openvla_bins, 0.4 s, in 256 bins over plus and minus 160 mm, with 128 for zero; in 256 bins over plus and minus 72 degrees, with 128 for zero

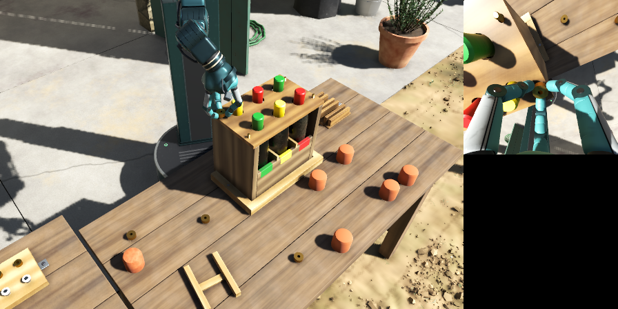R -32 -126 1158, 0 70 72, -97 -18 18, 24, tips 0 -21 151, 17 10 152, -17 10 152. Base. Camera 1037, 0 -70 -72

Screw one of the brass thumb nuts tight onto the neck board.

128 128 128 129 179 182 13 128 129 127 127 127 127 129 128 127 128 128 128
